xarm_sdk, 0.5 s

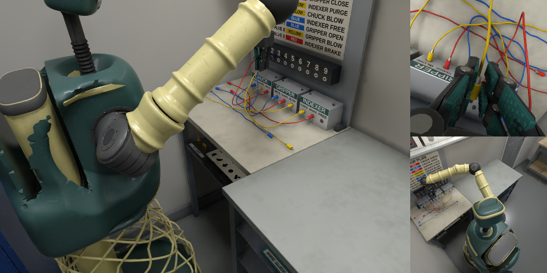R 752 112 1078, -1 0 -100, -18 98 0, 12. Base. Camera -24 -911 1585, 35 75 -56, 88 -47 -9
arm.set_servo_cartesian([752.0, 111.8, 1077.7, 179.8, -0.4, -169.7])
arm.set_gripper_position(90)
base.move(0.0, 0.0, 0.0)

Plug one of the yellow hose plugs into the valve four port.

arm.set_servo_cartesian([801.9, 90.8, 1076.9, 179.9, 0.1, -179.3])
arm.set_gripper_position(3)
